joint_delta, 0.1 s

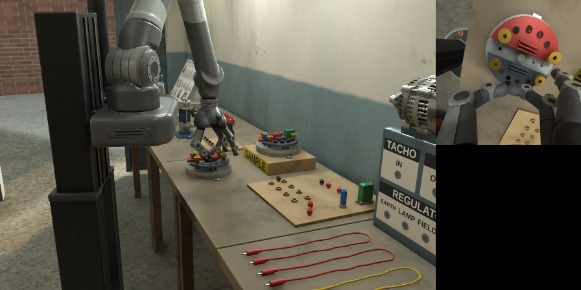R joints -69 32 -12 135 20 17 -6, 260 308 889, 0 0 -100, 81 59 0, 0, tips 0 -11 158, 30 95 176, 0 7 160, -30 95 176. Torso joints 844. Base. Camera 256 -1108 1353, 2 96 -29, 100 -3 -1

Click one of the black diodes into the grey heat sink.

R509503509500504494496500t500505497i500500500m500492495r500501499 B500500500
